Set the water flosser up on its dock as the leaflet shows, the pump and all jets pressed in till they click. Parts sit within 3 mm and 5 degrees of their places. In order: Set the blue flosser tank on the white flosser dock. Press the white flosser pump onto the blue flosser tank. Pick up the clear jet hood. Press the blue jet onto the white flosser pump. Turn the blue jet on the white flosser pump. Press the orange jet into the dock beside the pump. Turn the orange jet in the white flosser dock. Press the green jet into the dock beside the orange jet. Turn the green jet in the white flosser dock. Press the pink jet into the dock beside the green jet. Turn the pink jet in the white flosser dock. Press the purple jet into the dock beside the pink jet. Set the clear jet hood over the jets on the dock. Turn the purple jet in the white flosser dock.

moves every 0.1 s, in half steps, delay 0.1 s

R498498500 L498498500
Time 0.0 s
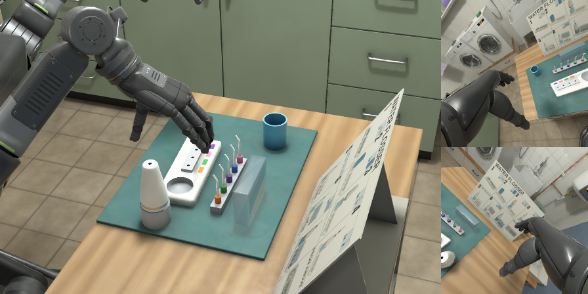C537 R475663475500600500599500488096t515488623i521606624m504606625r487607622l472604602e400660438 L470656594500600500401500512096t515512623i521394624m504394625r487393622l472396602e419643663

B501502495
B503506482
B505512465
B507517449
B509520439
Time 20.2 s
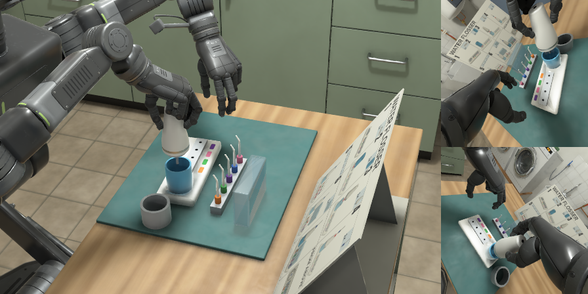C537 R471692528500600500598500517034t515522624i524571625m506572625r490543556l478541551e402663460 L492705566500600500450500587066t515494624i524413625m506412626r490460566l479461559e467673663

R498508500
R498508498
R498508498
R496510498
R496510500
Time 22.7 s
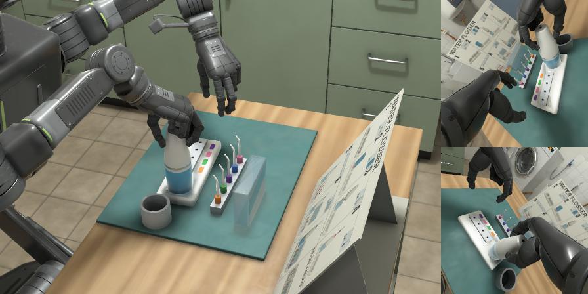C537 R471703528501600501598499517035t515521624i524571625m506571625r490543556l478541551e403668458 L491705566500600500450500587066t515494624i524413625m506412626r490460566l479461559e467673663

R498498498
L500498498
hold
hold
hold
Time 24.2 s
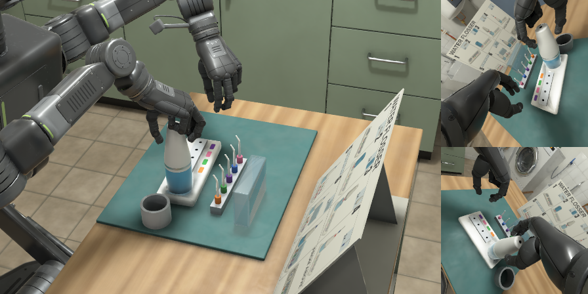C537 R471698528499600501599501517052t515513624i524579625m506580625r490541559l478540552e402665460 L492705566500600500450500587024t516474624i524435626m506434625r490460566l479461559e467673663

R516402493500508500500 Lt500495499i499503499m500502499l500500499
R537412486500516500500r500499505l500500502 Lt501491498i499505499m500504499r500500498l500499498
R565456476500526500500t500501500r500500502 Lt500501500i500499500m500500501r500501500l501500501
R586506468498534500500r500500502l500500502 Lt500498500i500501500m500501500r500500499l501500500
R596544464498540500500 Lt499505502i501496501m500497501r500500502l500500501
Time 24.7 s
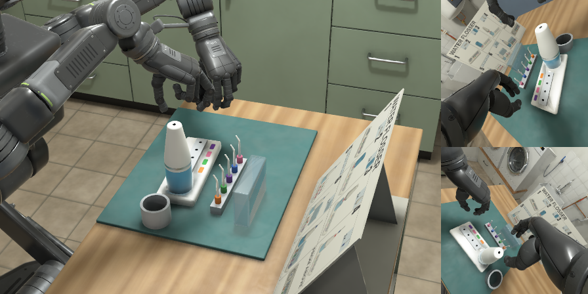C537 R480681525499600501600501504053t515512624i524581625m506581625r490540565l478539557e407657468 L491705566500600500450500587014t516467623i523439625m506438625r490460565l479461559e467673663

R594558464500540498500l500500502 Ll500500501
R592564466500540498500
R586568468500538498500
R569578476498530498500
R543584483498518498500
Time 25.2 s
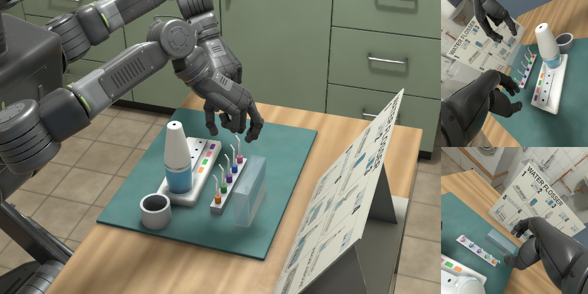C537 R504696517498600501596502472053t515513624i524581625m506581625r490540566l478539559e417663479 L492705566500600500450500587020t515471624i524436625m506436625r490460566l479461560e467673663

R519576491500508498500
R504556496
R496528498
R496512500
hold
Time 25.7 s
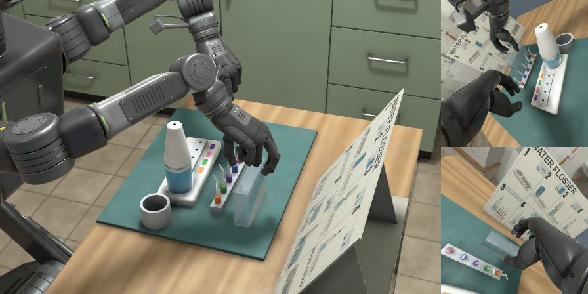C537 R508710515499600501594501467053t515513624i524581625m506581625r490540566l478539559e419669478 L491705566500600500450500587020t515471624i524436625m506436625r490460566l479461560e467673663

R498498500
hold
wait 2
R496496496
hold
hold
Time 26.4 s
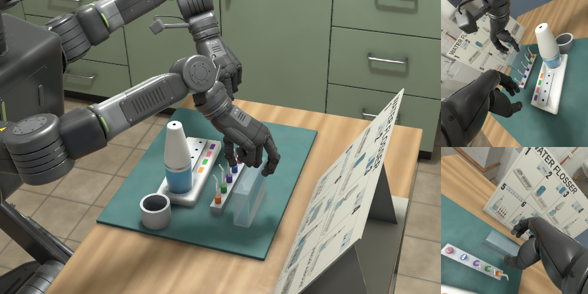C537 R508710515499600500594501467053t515513624i524581625m506581625r490540566l478539559e419669478 L492705566500600500450500587020t515471624i524436625m506436625r490460566l479461560e467673663

hold
R498518500
R498536502498500498500
R498544502
R498536500
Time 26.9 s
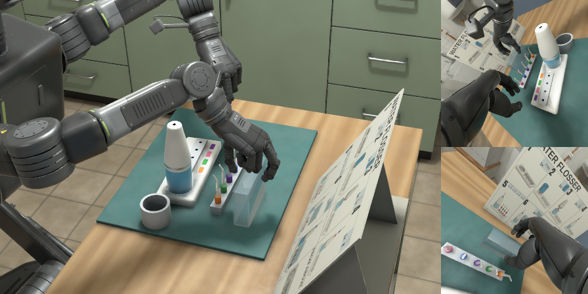C537 R508716515500600499594500467053t515513624i524581625m506581625r490540566l478539559e419672477 L492705566500600500450500587020t515471624i524436625m506436625r490460566l479461560e467673663

R498522500
hold
hold
hold
Rt500503500i499497500m500497500
Rt500505500i499495500m500495500
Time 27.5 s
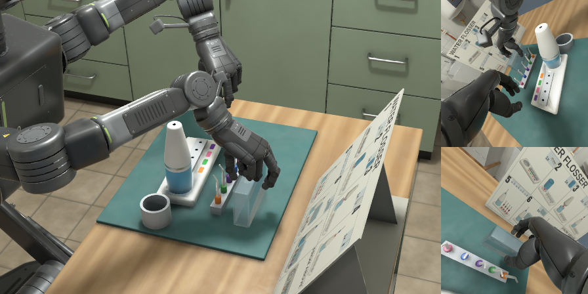C537 R508719515500600499594500467052t515513624i524580625m506580625r490540566l478539559e420673477 L492705566500600500450500587020t515471624i524436625m506436625r490460566l479461560e467673663

Ri500495500m500495500
Rt500504500i500495500m500495500
Rt500504500i500495500m500495500
Ri500495500m500495500
Rt500504500i500495500m500495500
